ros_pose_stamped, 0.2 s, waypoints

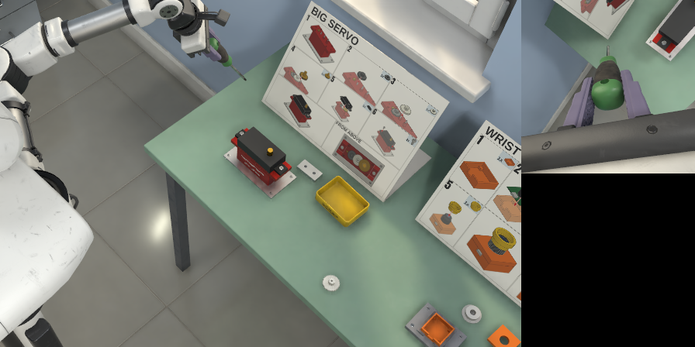R 813 119 285, 45 -17 -87, -68 -70 -22, 31. Camera 7 -647 1494, 43 33 -84, 66 -75 5
pose: {position: {x: 0.8127, y: 0.1193, z: 0.2845}, orientation: {x: -0.888, y: 0.385, z: -0.250, w: 0.014}}
gripper: {position: 0.0311}

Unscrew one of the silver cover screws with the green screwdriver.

pose: {position: {x: 0.8049, y: 0.0832, z: 0.2948}, orientation: {x: -0.658, y: 0.736, z: -0.143, w: 0.076}}
gripper: {position: 0.0216}
